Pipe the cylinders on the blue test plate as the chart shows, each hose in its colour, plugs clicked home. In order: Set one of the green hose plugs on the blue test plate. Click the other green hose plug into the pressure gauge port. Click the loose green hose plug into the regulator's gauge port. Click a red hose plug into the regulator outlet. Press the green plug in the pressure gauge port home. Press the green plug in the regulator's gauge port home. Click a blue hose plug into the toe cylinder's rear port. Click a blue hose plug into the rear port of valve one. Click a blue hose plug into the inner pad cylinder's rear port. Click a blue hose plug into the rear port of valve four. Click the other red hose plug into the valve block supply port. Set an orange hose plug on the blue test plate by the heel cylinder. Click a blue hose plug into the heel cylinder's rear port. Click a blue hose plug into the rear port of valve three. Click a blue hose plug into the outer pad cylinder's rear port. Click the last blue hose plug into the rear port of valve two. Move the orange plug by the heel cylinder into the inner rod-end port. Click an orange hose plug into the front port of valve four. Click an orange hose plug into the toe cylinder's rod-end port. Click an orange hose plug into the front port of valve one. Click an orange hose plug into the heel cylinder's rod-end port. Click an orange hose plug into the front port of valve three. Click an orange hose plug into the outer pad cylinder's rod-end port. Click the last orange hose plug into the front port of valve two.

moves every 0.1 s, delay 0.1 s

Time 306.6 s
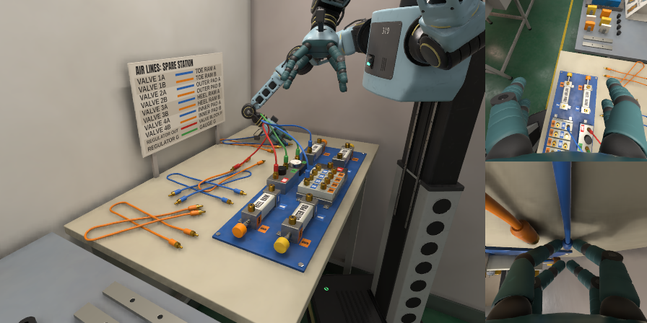C524 R553618574578562490514499599013t518488631i519517631m481507631r481492631e564530577 L545528426477577440406500535111t519566631i519434631m481434631r481566631e573459390

R502497498t500512495i500479491m500482490r500518490
R504484495502501501500t500524486i500463477m500466474r500534475
R507470490507502502500t500531478i500454463m500459460r500542461
R513457479517506504500t500528482i500459470m500462467r500538468
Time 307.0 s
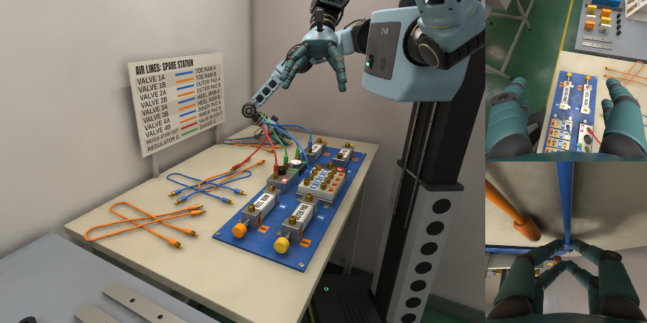C524 R553616574578562490514498599008t518490630i519514630m481504630r481494630e565529578 L544528427477577440406500535111t519566631i519434631m481434631r481566631e573459390

R519451468526510506500t500529480i500456465m500460462r500540463e523461532
R523452460533514509500t500528481e525468528
R524455457536516512500e520475520
R524460456538518514500e511478511
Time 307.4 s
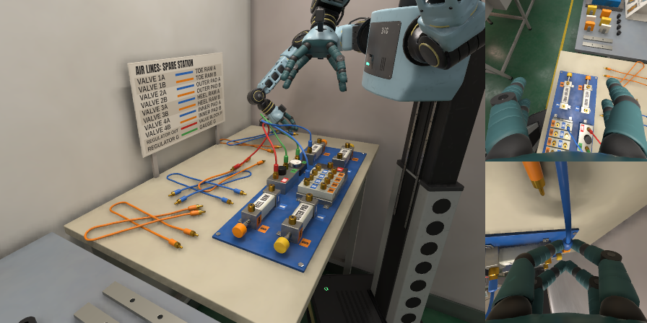C524 R559601564572570502526471592007t519491629i519514630m481504630r481495630e571516589 L545528426477577440406500535111t519566631i519434631m481434631r481566631e573459390

R524465456538520515500e501479503
R524470456537521517500e493483496
R525474456536522519500
R526479455534522522500
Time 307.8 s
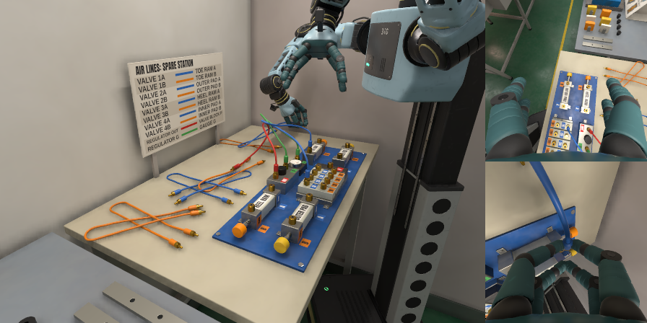C524 R566590550560578519551444565007t518491629i519514630m481504630r481495630e574509591 L544528427477577440406500535111t519566631i519434631m481434631r481566631e573459390

R526483455533522524500
R526488454531523525500
R527491453529523527500
R527495452527523528500
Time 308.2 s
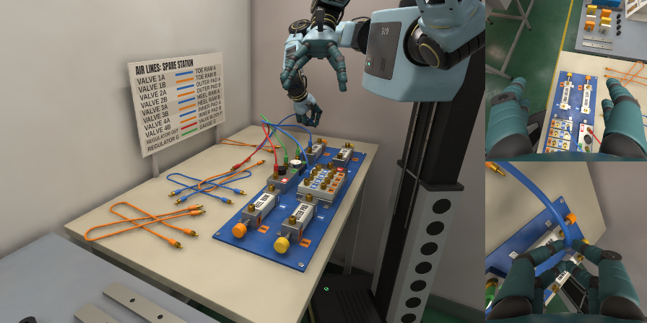C524 R573585536545582537579445527007t518491629i519514630m481504630r481495630e565505584 L545528427477576440406500535111t519566631i519434631m481434631r481566631e573459390

R528499451525523530500
R529502449523522530500
R531506448520521530500
R532511446516519528500
